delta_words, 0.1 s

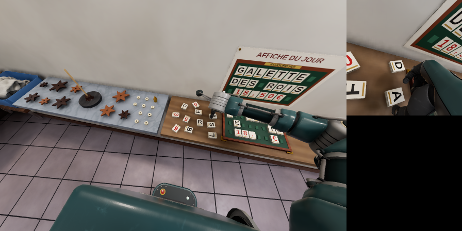R 238 544 391, 0 100 0, 64 0 77, 32, tips 15 14 125, 15 79 125, 6 44 74, -10 40 66, -21 39 59. Base. Camera 1465, 0 82 57, 100 0 0

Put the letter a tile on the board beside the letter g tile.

R left 1 down 3 away 1 cw 17 close 1t500500500i499500500m500500499r500500500l501500500 B500500500
